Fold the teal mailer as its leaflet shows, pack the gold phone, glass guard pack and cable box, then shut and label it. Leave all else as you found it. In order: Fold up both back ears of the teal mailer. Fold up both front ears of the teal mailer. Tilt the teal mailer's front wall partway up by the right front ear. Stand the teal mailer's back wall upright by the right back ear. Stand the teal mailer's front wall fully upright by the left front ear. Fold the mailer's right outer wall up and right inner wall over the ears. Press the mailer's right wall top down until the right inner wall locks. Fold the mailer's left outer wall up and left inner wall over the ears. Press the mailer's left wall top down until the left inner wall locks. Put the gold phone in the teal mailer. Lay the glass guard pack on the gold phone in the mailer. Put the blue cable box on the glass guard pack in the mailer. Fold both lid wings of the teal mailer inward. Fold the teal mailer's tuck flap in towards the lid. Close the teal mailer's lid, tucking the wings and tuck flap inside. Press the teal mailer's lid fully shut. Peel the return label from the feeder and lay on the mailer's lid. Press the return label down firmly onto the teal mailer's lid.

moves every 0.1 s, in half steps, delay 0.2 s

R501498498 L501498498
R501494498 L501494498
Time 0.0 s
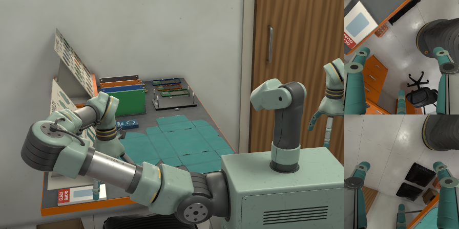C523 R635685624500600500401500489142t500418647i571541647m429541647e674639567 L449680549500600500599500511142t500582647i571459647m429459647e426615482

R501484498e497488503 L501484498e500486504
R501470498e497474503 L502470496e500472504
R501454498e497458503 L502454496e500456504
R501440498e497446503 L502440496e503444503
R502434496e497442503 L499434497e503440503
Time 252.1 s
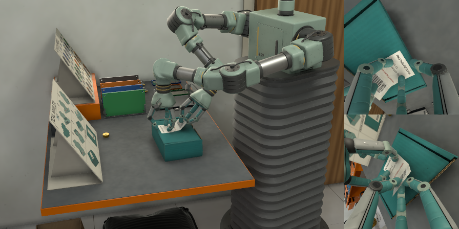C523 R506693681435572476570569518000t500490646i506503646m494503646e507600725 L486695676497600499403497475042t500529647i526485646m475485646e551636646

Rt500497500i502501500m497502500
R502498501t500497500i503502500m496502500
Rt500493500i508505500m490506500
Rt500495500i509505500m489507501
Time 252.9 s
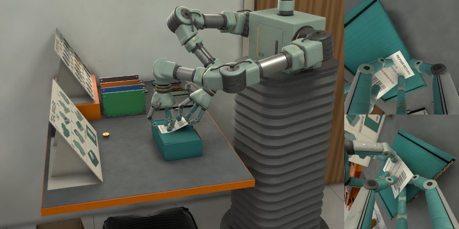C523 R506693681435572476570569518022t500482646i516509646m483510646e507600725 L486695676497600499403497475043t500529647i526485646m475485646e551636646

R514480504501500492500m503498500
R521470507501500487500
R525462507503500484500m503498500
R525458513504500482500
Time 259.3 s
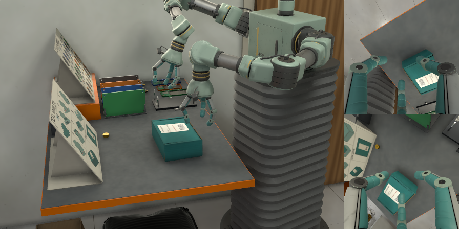C523 R486666722463591483589540522064t500460647i535520646m465520647e501586797 L519667630497600499403497475072t500544647i538478647m462478647e585616601

hold
hold
hold
hold
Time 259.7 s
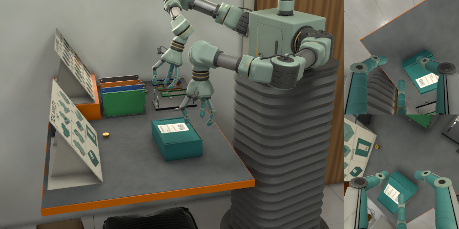C523 R486666722463591483589541522064t500460647i535520646m465520647e501586797 L519667630497600499403497475072t500544647i538478647m462478647e585616601

hold
hold
hold
hold
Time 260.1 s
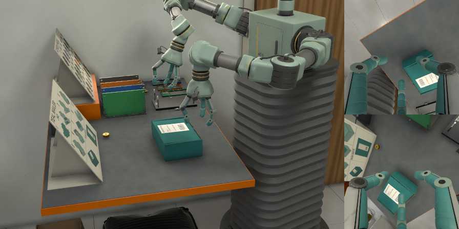C523 R486666722463591483589540522064t500460647i535520646m465520647e501586797 L519667630497600499403497475072t500544647i538478647m462478647e585616601

done
